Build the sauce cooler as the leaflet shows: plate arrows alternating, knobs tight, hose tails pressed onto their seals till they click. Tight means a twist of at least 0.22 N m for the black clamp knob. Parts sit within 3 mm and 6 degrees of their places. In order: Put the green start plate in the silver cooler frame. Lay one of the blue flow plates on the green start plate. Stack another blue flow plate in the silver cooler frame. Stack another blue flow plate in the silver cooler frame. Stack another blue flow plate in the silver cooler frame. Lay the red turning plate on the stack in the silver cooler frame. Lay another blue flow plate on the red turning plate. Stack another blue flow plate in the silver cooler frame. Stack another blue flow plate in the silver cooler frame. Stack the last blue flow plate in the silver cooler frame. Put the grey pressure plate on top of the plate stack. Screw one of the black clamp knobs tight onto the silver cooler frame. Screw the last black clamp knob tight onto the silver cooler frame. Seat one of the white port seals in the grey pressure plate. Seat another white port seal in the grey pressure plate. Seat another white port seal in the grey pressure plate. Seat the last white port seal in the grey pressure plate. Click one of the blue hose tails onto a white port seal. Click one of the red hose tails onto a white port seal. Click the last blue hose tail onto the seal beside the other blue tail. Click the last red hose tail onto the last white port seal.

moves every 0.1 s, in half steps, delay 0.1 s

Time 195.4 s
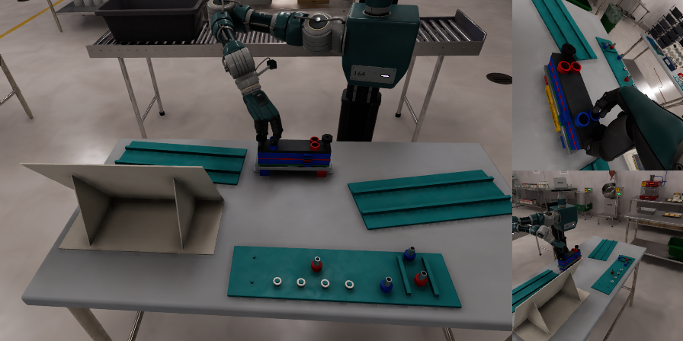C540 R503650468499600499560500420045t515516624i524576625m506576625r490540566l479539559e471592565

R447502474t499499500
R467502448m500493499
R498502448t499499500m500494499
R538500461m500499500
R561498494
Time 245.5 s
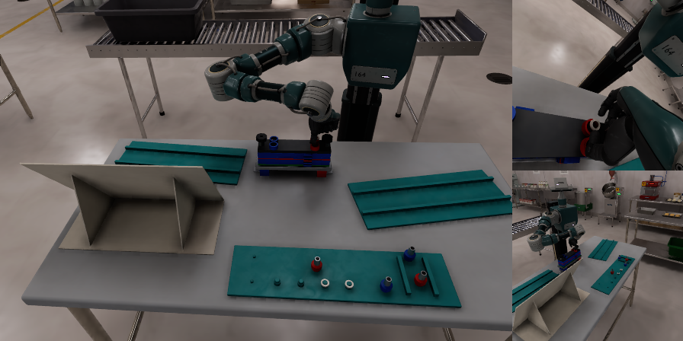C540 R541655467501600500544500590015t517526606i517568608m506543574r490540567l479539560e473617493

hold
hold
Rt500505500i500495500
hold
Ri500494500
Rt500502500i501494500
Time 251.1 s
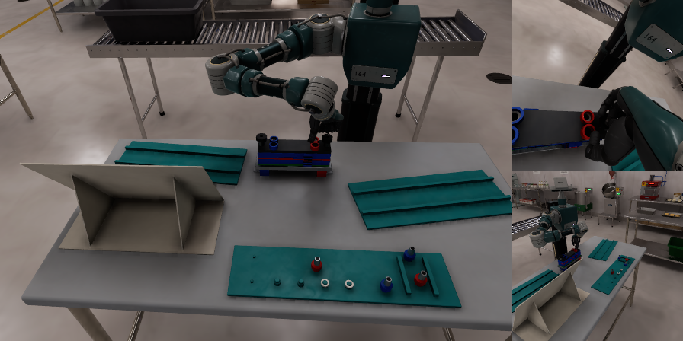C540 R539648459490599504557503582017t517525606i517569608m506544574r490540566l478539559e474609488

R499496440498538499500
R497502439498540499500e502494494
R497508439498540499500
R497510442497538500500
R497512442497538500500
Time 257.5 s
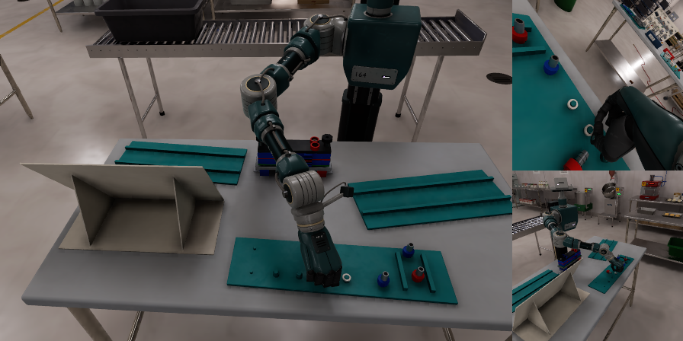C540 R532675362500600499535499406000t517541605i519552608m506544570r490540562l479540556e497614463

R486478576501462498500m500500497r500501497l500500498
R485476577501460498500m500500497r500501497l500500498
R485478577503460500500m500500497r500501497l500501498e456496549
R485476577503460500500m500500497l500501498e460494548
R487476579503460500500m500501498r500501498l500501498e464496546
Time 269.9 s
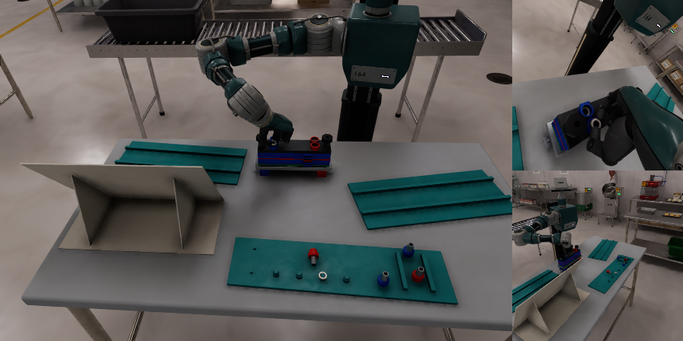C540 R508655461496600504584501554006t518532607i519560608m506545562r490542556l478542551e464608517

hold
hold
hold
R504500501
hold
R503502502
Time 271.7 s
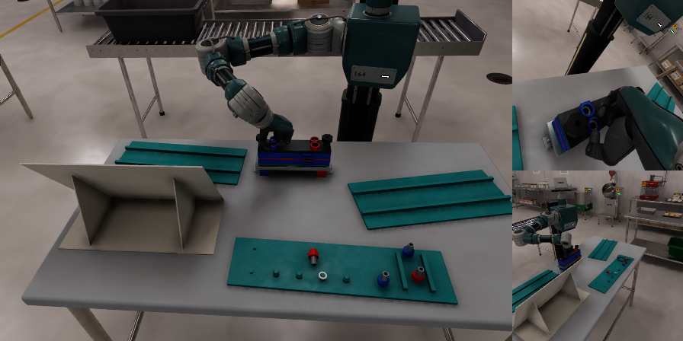C540 R508656461496600504584501554014t517526607i518567608m506544566r490542558l478541553e464608517

Rm500500505r500500504l500500503
Rm500500504r500500502l500500502
Rr500500502
hold
Rr500500501l500500501
Rr500500501
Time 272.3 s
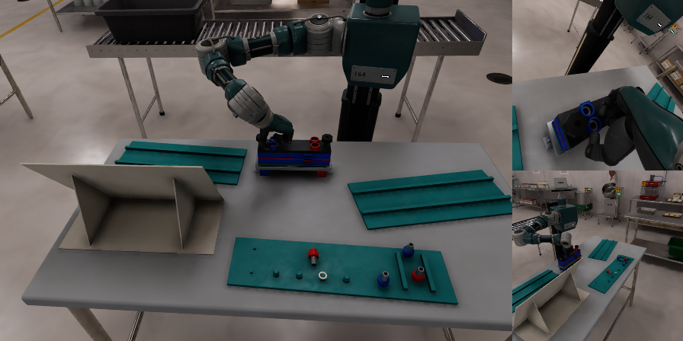C540 R508656461496600504584501554016t517525607i518568607m506544574r490540565l478540559e464608517

R502496501
R502478501l501499501
R504458498500504500500e498480499
R507458485500514500500e499482494
R511470470500526500500
R514486460500534500500
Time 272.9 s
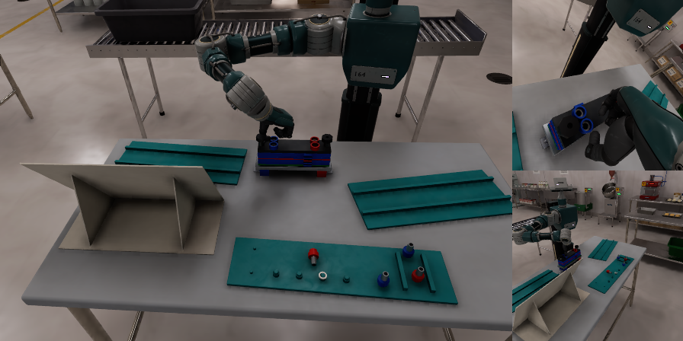C540 R509649459497600504587501549016t517525607i518568607m506544574r490540566l479539560e464606517

R513494454499540502500
R513500454497540500500
R513506454497540500500
R515510456498540499500
R515510456500540500500
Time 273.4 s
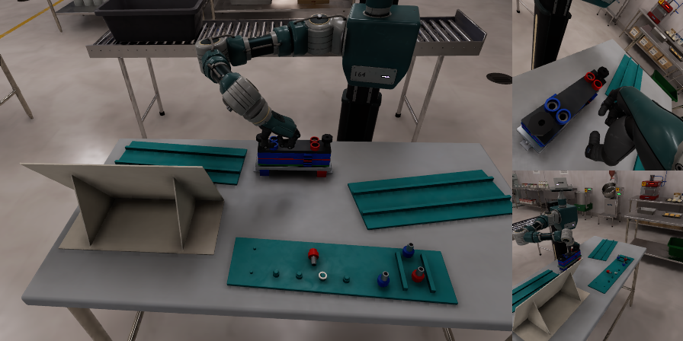C540 R512648447498600505599501516016t517525607i518568607m506544574r490540566l479539560e464606513

R513510457499540502500
R515510456497540500500
R515512456497540500500
R513512454497540500500e502496491
R513512454499540502500
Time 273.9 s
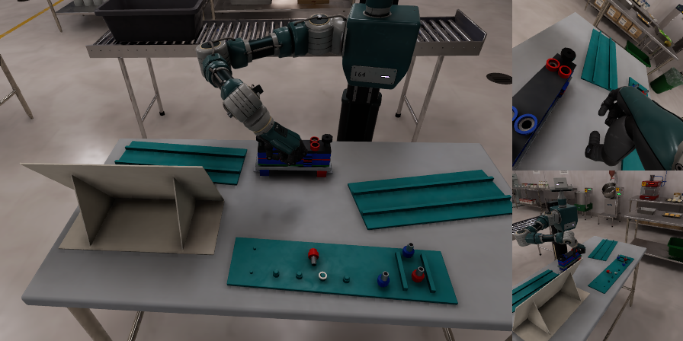C540 R515651435500600505598501480016t517525607i518568607m506544574r490540566l479539560e465608511

R513508454497540500500
R515510456497540500500
R513512457496540502500
R515512456498538503500
R515510456499540502500
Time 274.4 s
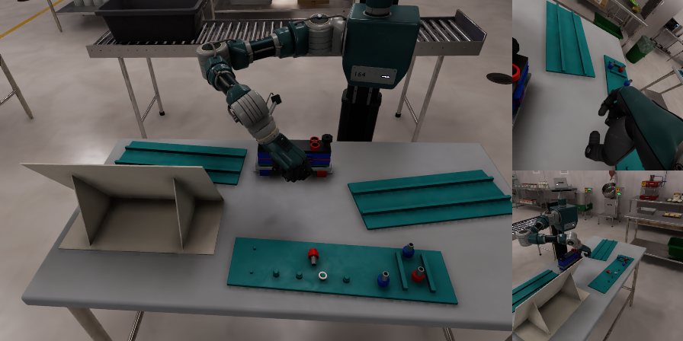C540 R518654423501600504585501447016t517525607i518568607m506544574r490540566l479539560e466608507

R513508454499540502500
R513510454497540500500
R513510454497540500500
R515510456499540502500
R515510456498540503500e511494470
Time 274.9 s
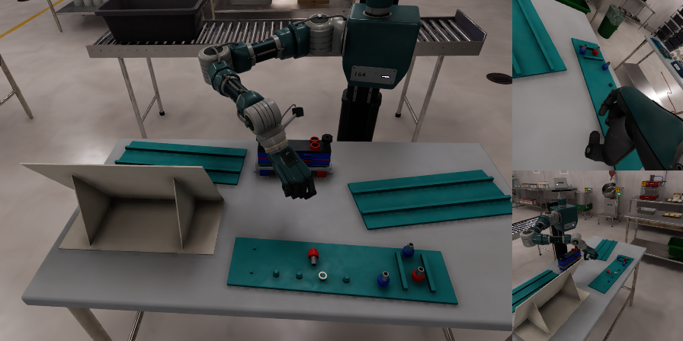C540 R520657410503600503561501420016t517525607i518568607m506544574r490540566l479539560e468608501

R515510456498540503500e513494467
R515508456497540500500e516498464
R515510456497540500500
R513512454499540502500
R513510454499540502500
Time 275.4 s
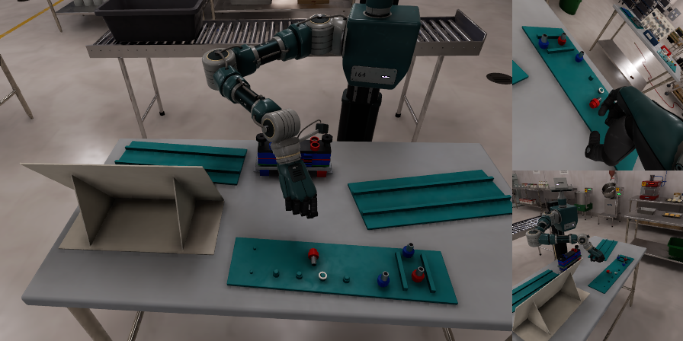C540 R524660398503600501529500404016t517525607i518568607m506544574r490540566l479539560e471608493

R515510456499540502500
R515510456499540502500
R515510456499542502500
R515510456499542502500
R515510456499540502500
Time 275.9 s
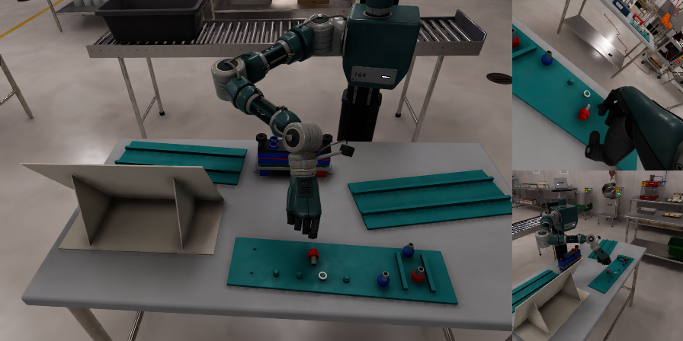C540 R526663386503600501493501400016t517525607i518568607m506544574r490540566l479539560e479610481

R515510456499540502500e545504449
R513510454500540503500e550500446
R514508453500540503500
R515512456499540502500
R515510456498538503500
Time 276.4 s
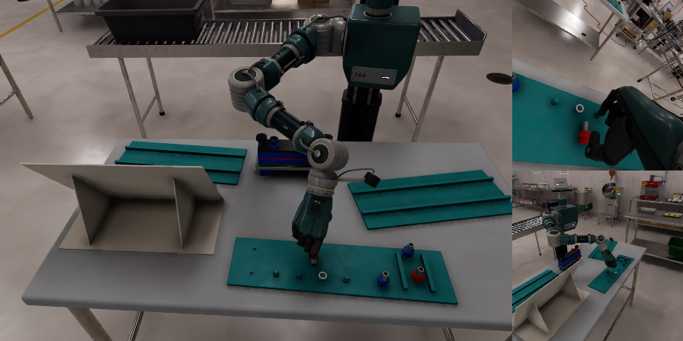C540 R529666374502600501459501409016t517525607i518568607m506544574r490540566l479539560e491611467

R512514461500536503500
R512514466500530503500
R510522477499520502500
R506528489499512502500
R502520497
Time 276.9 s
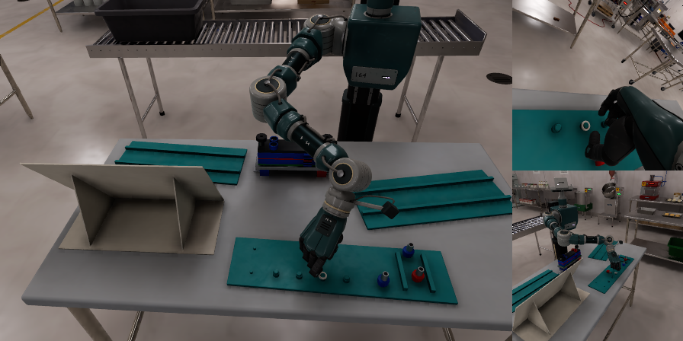C540 R532671365501600500437501423016t517525607i518568607m506544574r490540566l479539560e505614458

hold
hold
hold
R502520501
R501538498
R501540498
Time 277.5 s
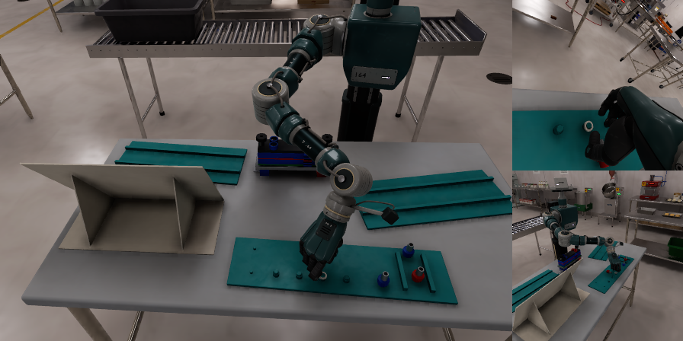C540 R532674365501600500435500424016t517525607i518568607m506544574r490540566l479539560e507616457

R503524500e508508499
R503512502e506504499
Re503500500
hold
Rt501503500i500498501
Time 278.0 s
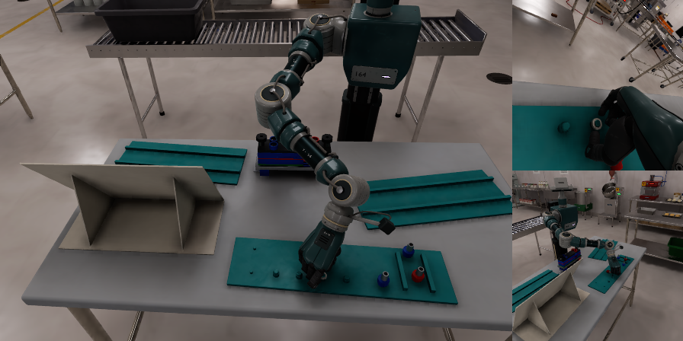C540 R532680364501600500435500424016t517525607i518568607m506544574r490540566l479539560e508619457

Rt500505500i500495501
Ri500495500
Rt500503500i500494500
Ri501495500
Rt501502500i501495500
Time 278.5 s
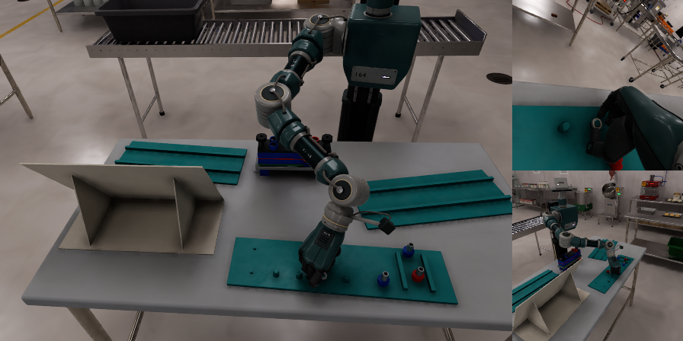C540 R532680364501600500436500424009t517530607i518563608m507544574r490540566l479539560e508619457

Rt500503500i500499500
R503500502t500500499i500499499
Rt500501498i500496498m500500499r500500499l500500499
Rt500502498i501495497m500500497r500500497l500500497
R503498502
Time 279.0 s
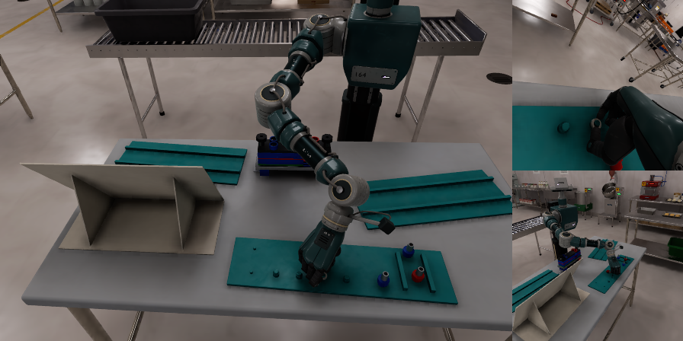C540 R531680364501600500435500424006t517531606i518561608m507544574r490540566l479539560e508619457

R503488502t500503499i501495498m500500497r500500497l501500497
R503476502i501494498m500500497r500500497l501501497
R503460510500496500500t500503498m500500497r500500497
R504450521500490500500m500500497r500500497l500500498
R503448541500480500500t500502498i500496498m500500497r500500497l500500498
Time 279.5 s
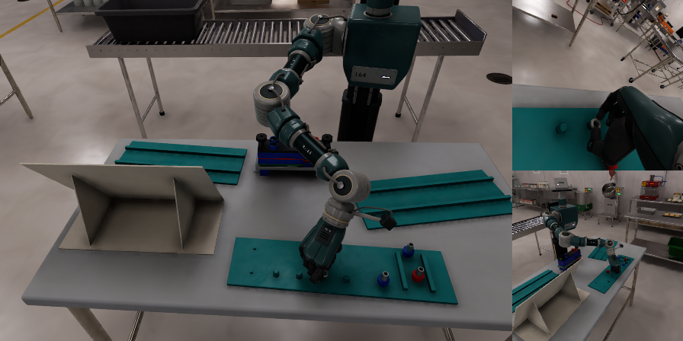C540 R532676365501600500436501423006t517531607i518560608m507544569r490540561l479540555e507617457

R506454563500470500500t500501499r500501498l500501499e432474541
R506466576500462500500r499502500
R508474580500460500500i501496498m500500501
R509480579503460500500m500500501
R509478579503460500500t500502498i501495497m500500499r500500499
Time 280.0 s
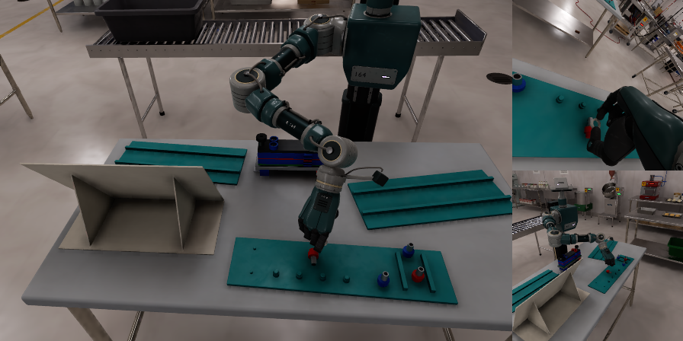C540 R533666380500600499459499409006t518531607i518560608m507544566r490542559l479541553e490611468

R509478579503458500500t500503498l500500499e445482561
R508478580500458500500i501494497m500501498r500501498l500501499
R508478580500460500500m500501498r500501498l500501498
R508478580503460500500r500501498
R509478579503460500500m500500498
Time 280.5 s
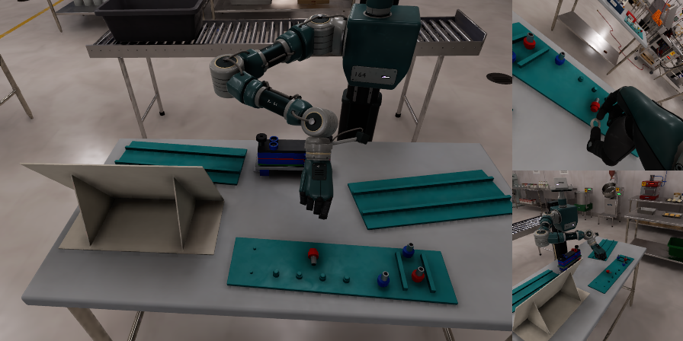C540 R534660400500600499494499400006t518532607i518560608m507545564r490542557l478541552e476608484

R508478577501460498500
R508478577500460500500
R508478580502460501500e471480566
R508478580503458500500
R509478579503458500500
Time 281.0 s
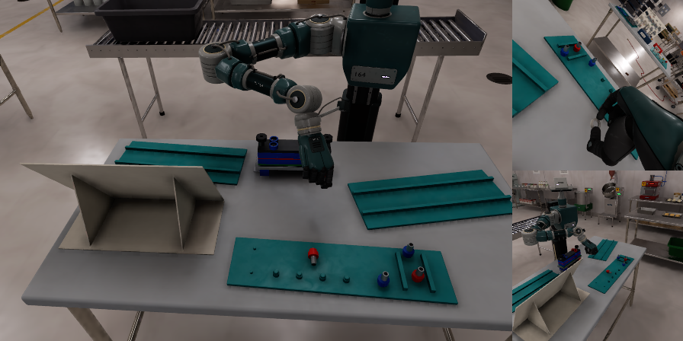C540 R536655421499600499529500404006t518532607i518560608m507545563r490543556l478542551e468605500

R509480579501460498500
R509478579500460500500
R507478579500460500500
R507478579502460501500
R508484577503460500500
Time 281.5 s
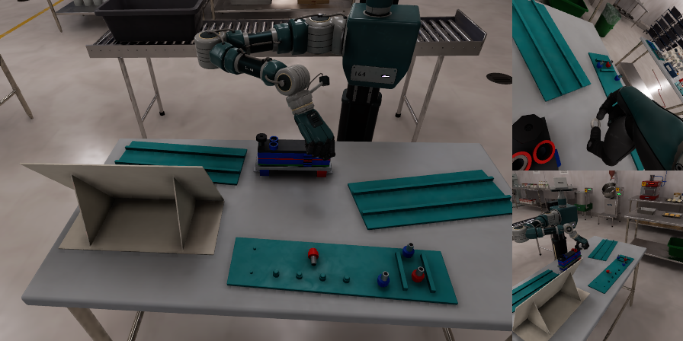C540 R537649441499600499561500421006t518532607i518560608m507545563r490543556l478542551e463602517

R509492573503462500500
R507506559501470498500
R507520543501478498500
R504530524i501495498
R504528508502496501500t500501498i501496498m500500502r500500501l500500501
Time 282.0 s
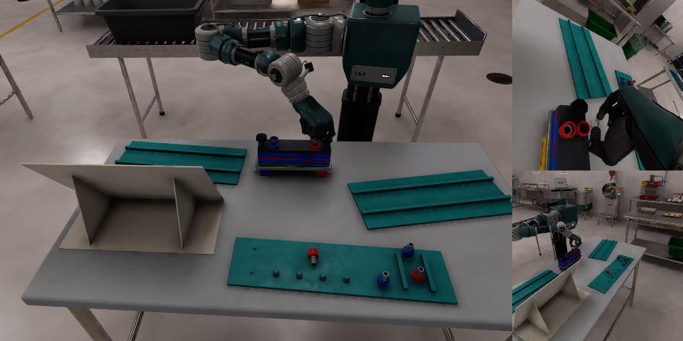C540 R539649457499600498581500442006t518532607i518560608m507545563r490543556l478542551e462601529

R503518502i501497499m500499503r500499502l501499502
Rm500499504r500499503
R503500502l501499502
hold
hold
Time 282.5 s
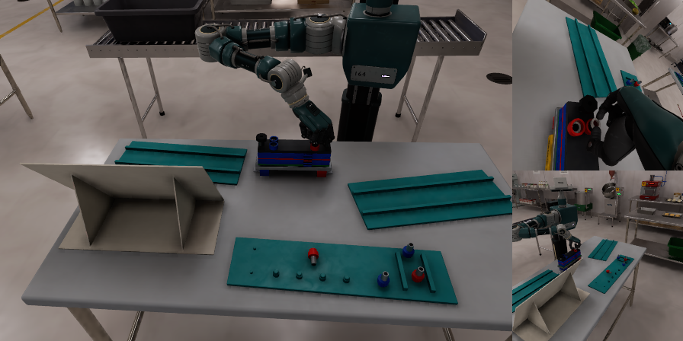C540 R539653459499600499582500443006t518532606i519560609m507544567r490542559l479541553e462602530

hold
R503500500
R501500498
hold
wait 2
R502504504495500491500
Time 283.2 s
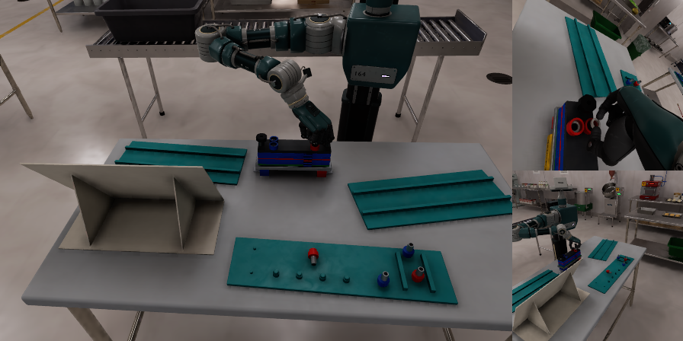C540 R538653458499600499582500443006t518532606i519560609m507544567r490542560l479540554e462602530

R502510504491498485500
R499510504491498488500
R502508501
hold
Rt500501500i500496498m500500501r500500501l500500501
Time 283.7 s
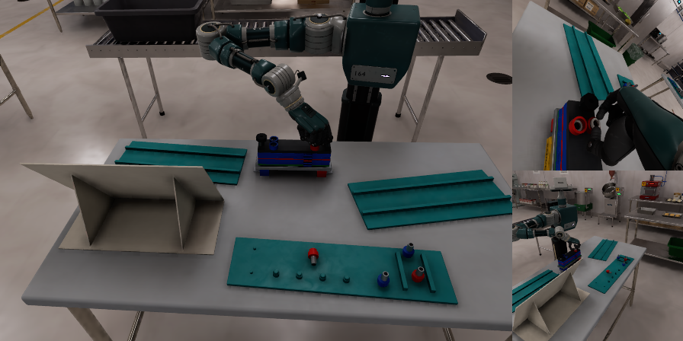C540 R538655458506600494583491444006t518532606i519560609m507544567r490542560l479540554e463603535

hold
hold
hold
R503500502505502507500
R504502501510502510500
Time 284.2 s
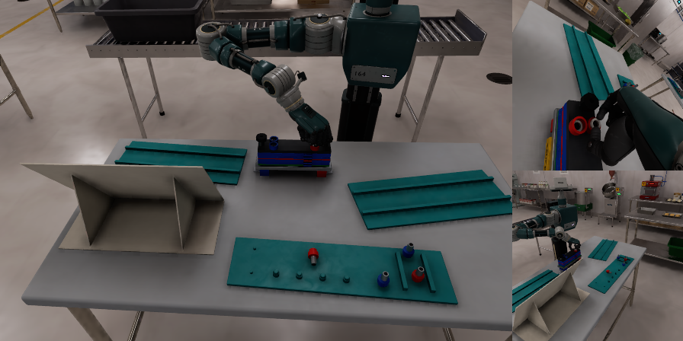C540 R538655458506600494583492444006t518531607i518560609m507544568r490542561l479540555e463603535

hold
R503500500502500504500t500502499i500498499
R502498501t500502501i500499501m500500507r500499505l500499505
Rt499504501i500496501
Rt499504501r500499504
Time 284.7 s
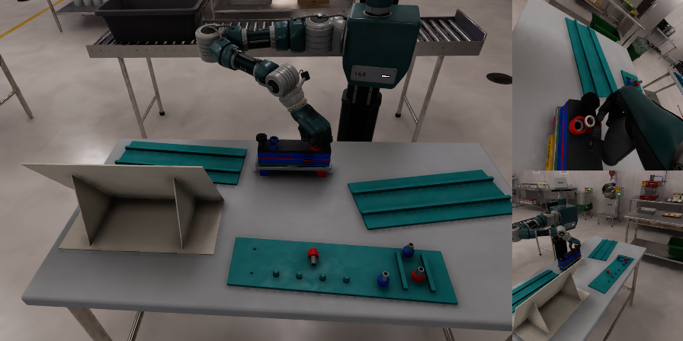C540 R538655458501600499582498443001t518534606i519556607m507543569r490541562l479540556e462603531

Rt500504500i501495500
Rt500495500i499509500
Rt500489500i498515500
Rt500489500i498515499
Rt500493500
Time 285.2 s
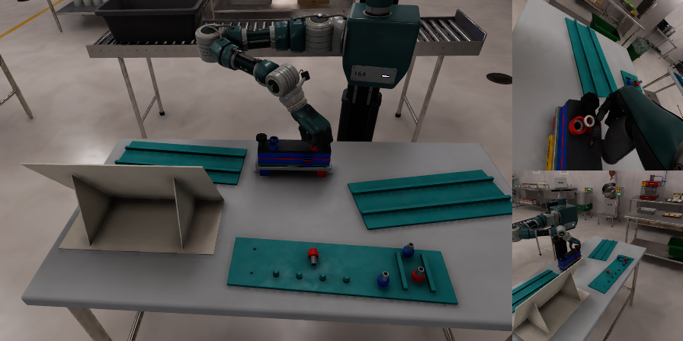C540 R538655458501600499582498443005t517532607i518561608m507544575r490540566l478539560e463603531

hold
hold
R503494502i500500501
R503482502
R505470507
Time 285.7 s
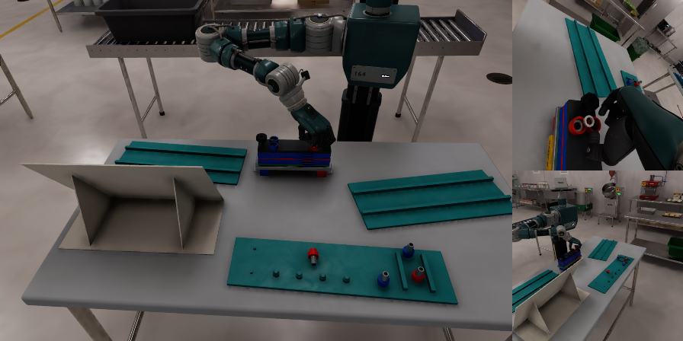C540 R538655458501600499582498443016t517525607i517569608m507544575r490540566l478539560e462603531

R509466515
R514472521502500501500
R514484521
R512496517500482503500
R507500508499446502500e499496476
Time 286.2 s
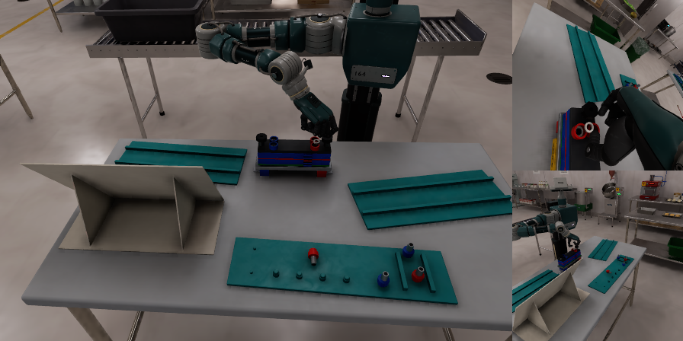C540 R540648462501600499583499444016t517525607i517569608m507544575r490540566l478539560e462602533

R503502502500416500500e501496447
R503500500500396500500
R504500501502388501500
R504498501502384501500
R503498500502382501500
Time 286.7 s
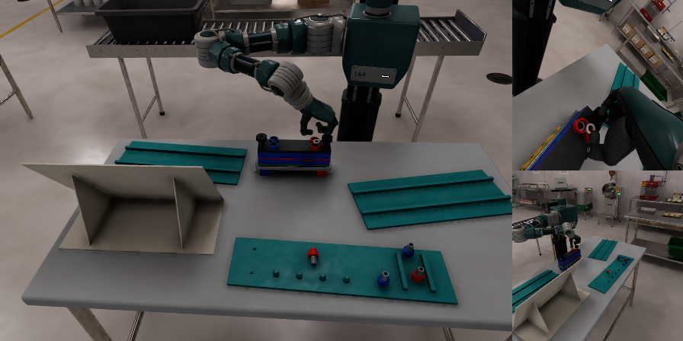C540 R541649463500600499598500522016t517525607i517569608m507544575r490540566l478539560e463602517

R502500501502382501500e536508389
R502500501502382501500
R503500500500382503500e546498399
R503500500500382503500e547470407
R503498500500384503500e550430420
